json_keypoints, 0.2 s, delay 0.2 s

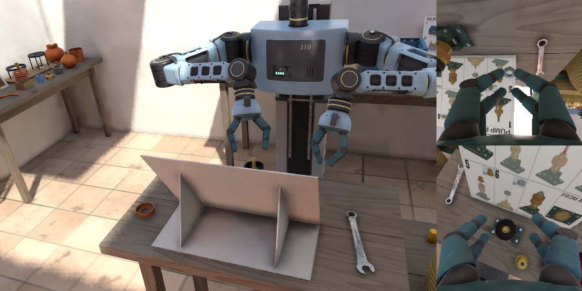R 477 -66 981, 55 22 -80, 37 -93 0, 71, tips 19 -44 131, 19 44 131, -19 44 131, -19 -44 131. L 471 146 957, 55 -13 -82, 11 99 -8, 14, tips 19 15 131, 19 -15 131, -19 -13 131, -19 12 131. Base. Camera 1336 197 1503, -80 -34 -50, -34 94 -9
{"right": {"points": [410.3, -91.7, 1077.4, 460.0, -23.1, 980.9, 493.5, -107.9, 981.0], "thumb": [18.5, -43.7, 131.2], "index": [18.6, 43.7, 131.0], "middle": [-18.6, 43.8, 130.9], "ring": [-18.6, -43.9, 131.0]}, "left": {"points": [404.3, 161.8, 1055.4, 472.8, 162.9, 955.4, 469.0, 129.1, 958.3], "thumb": [18.6, 15.0, 131.2], "index": [18.6, -15.3, 131.5], "middle": [-18.6, -12.6, 130.6], "ring": [-18.6, 12.4, 130.6]}, "base": [0.0, 0.0, 0.000]}

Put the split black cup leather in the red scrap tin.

{"right": {"points": [418.3, -82.0, 1070.4, 469.7, -8.9, 978.1, 507.0, -92.6, 978.1], "thumb": [18.5, -43.9, 131.2], "index": [18.6, 44.0, 131.0], "middle": [-18.6, 44.3, 130.6], "ring": [-18.6, -43.9, 130.7]}, "left": {"points": [404.1, 161.9, 1055.5, 471.8, 155.9, 956.1, 469.6, 136.1, 957.8], "thumb": [18.6, 12.6, 131.0], "index": [17.6, -12.2, 130.5], "middle": [-18.6, -12.2, 130.7], "ring": [-18.6, 11.8, 130.7]}, "base": [0.0, 0.1, 0.000]}
